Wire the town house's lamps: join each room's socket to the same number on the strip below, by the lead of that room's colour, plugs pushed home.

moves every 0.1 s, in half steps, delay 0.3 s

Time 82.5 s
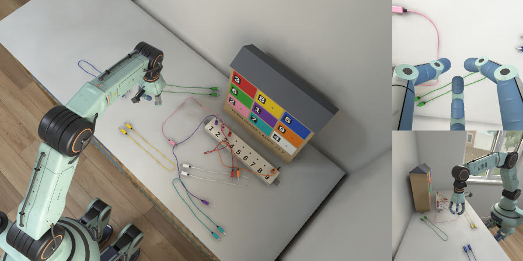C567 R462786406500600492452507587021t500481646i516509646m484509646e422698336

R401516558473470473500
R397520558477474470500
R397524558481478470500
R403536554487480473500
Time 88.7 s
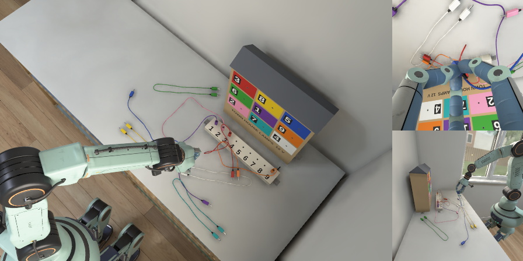C567 R501778342528593526500473596001t500496643i511503645m490503645e413676300

R604504548531524505500
R593512574530522504500
R578522589528520503500t500505497
R567536594528520503500
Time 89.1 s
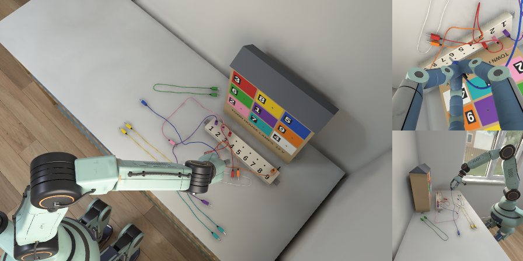C567 R525776339530586541519452586001t500496643i511503645m490503645e429683300

R547562575523518503500
R528584550520514501500m523494485
R511586528513508500500
R499572511506506501500i476494485
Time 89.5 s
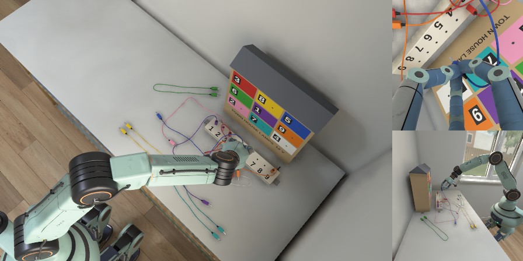C567 R544781356535577553534437570001t500496643i511503645m490503645e445695305

R496542503
R495516502m524494485
hold
hold
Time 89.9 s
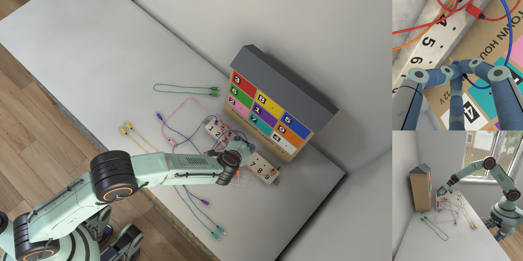C567 R548798362538572558540431560001t500496643i511503645m490503645e453704309

Rt500504498m523494486
hold
R499502502497500501500m524494485
R497504501493500505500
